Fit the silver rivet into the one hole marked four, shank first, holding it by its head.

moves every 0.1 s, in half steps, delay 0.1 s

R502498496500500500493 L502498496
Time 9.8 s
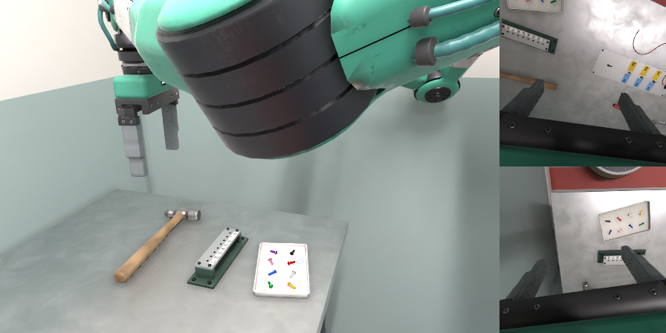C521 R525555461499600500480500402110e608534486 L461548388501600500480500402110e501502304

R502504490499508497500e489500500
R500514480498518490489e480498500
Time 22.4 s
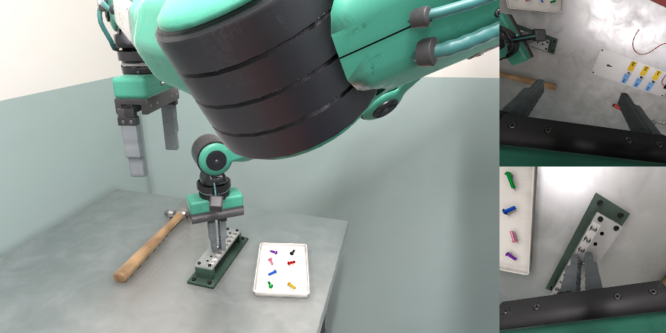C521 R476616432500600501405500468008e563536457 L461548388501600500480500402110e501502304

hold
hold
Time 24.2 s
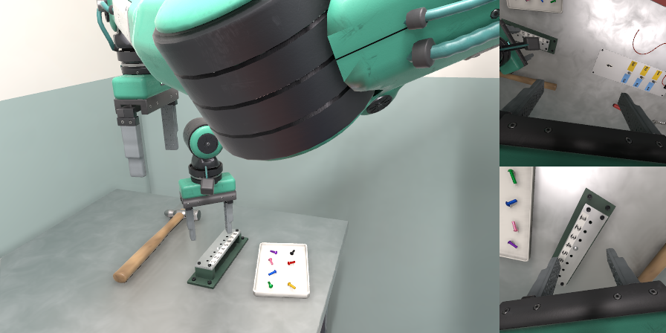C521 R472605434500600501406500467079e561533460 L461548388501600500480500402110e501502304

R496422514
R498440510
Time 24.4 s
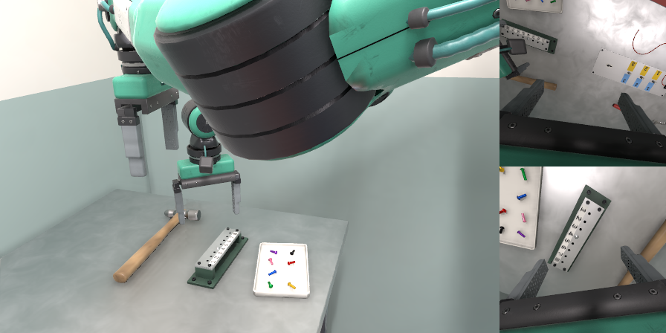C521 R471595436499600501406500467110e561530464 L461548388501600500480500402110e501502304

R500466504
hold
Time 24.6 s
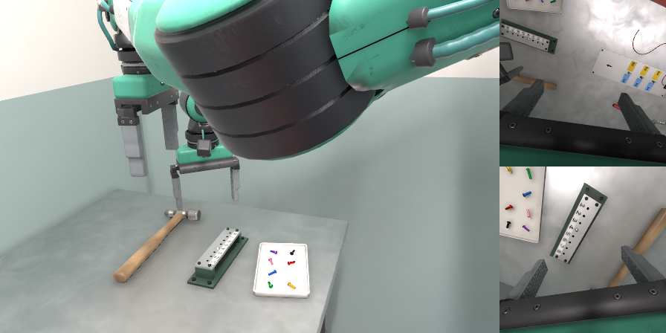C521 R471589438499600501405500467110e561528466 L461548388501600500480500402110e501502304

R503498499
hold
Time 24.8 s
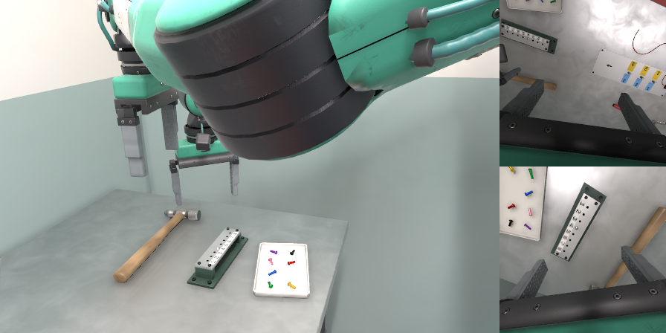C521 R471588438500600501405500467110e561528466 L461548388501600500480500402110e501502304

hold
hold
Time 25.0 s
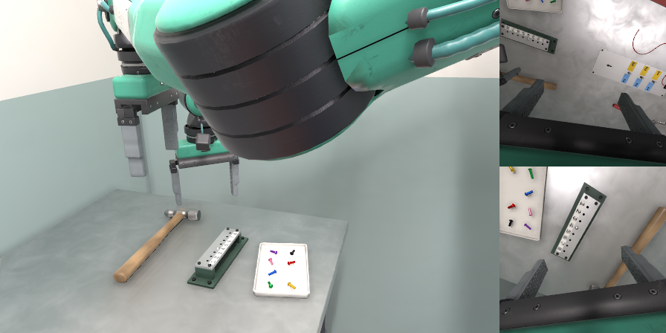C521 R471588438500600501405500467110e561528466 L461548388501600500480500402110e501502304

hold
hold
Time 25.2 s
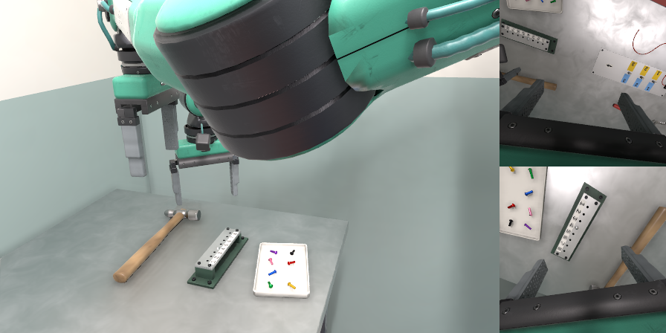C521 R471588438500600501405500467110e561528466 L461548388501600500480500402110e501502304

hold
hold
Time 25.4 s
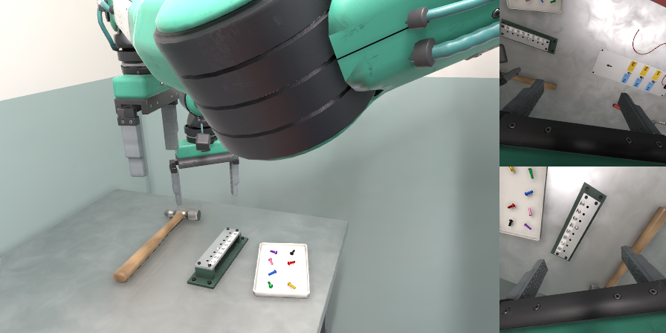C521 R471588438500600501405500467110e561528466 L461548388501600500480500402110e501502304

done
